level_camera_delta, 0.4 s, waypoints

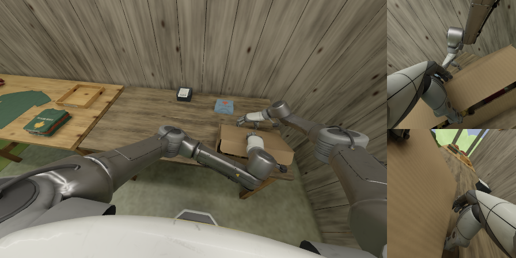R 349 678 537, -5 100 1, -94 -5 33, 81, tips 11 2 134, 25 100 135, 7 99 135, -12 100 132. L 300 582 328, 15 95 25, -22 28 -93, 93, tips 10 3 134, 25 -105 135, 7 -107 135, -12 -104 131. Base. Head 9 52. Camera 735, 0 79 62, 100 0 0

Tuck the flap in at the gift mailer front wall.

R500500500500500500501t500501500i500500500m500499500r500500500 L500506503509499497482t500491501i500504501m500503501r500501500 B500500500
